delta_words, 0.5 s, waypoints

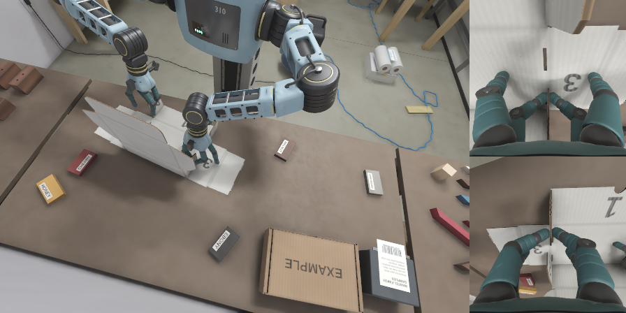R -285 615 511, -8 98 -16, 90 0 -43, 1, tips 19 -4 129, 19 13 134, -19 38 134, -19 -39 134. L -94 671 333, -8 98 -16, 90 1 -44, 112, tips 18 68 130, 19 -66 131, -19 -6 129, -19 8 129. Base. Camera 1489, 5 89 45, 100 -6 0

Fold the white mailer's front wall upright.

R left 5 up 1 near 12 tipaway 0 close 1t500506498i500482492m500491497r500509497 L left 1 down 8 near 3 tipaway 1 tipright 1t500498501i500499500m500512495r500486494 B500500500
